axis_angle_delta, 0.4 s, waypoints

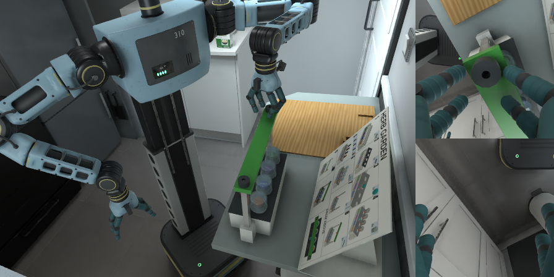R 212 -320 -6, 0 0 -100, 0 100 0, 112, tips 19 -66 131, 19 66 131, -19 66 131, -19 -66 131. L 337 175 253, 0 0 -100, 99 12 0, 37, tips 19 26 131, 19 -27 131, -19 -26 131, -19 26 131. Base. Camera 874 -361 761, -68 39 -62, 58 80 -14

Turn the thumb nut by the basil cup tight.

right position: 0.0 0.0 0.0; rotation: -0.69 0.71 0.15 0.1; index: 0.0 0.0 0.0; middle: 0.0 0.0 0.0
left position: 1.5 1.2 0.0; rotation: 0.00 -0.01 1.00 62.4; gripper: 3.7; thumb: 0.0 0.0 0.0; index: 0.0 0.0 0.0; middle: 0.0 0.0 0.0; ring: 0.0 0.0 0.0
base: 0.0 0.0 0.0
